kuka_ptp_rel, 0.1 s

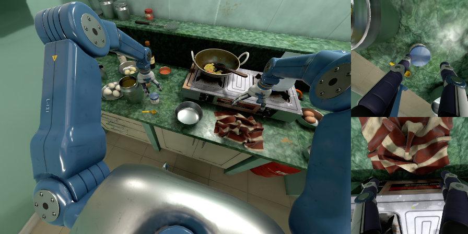R joints 124 0 67 0 -56 -90, 659 -225 941, 0 0 -100, 0 100 0, 126, tips 0 -75 146, 12 74 147, -12 74 147. L joints 129 17 79 -17 -51 128, 603 353 925, -3 4 -100, 64 -77 -5, 66, tips 0 76 145, 12 -3 154, -12 -13 156. Torso joints 717. Camera 145 22 1465, 51 18 -84, 32 -95 -1

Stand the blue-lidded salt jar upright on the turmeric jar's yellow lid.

L: PTP_REL {A1 -0.55, A2 0.01, A3 0.08, A4 0.00, A5 0.63, A6 0.03}
L: GRIP(70.6)
L: SET_thumb({thumb_x 0.0, thumb_y 1.3, thumb_z -0.9})
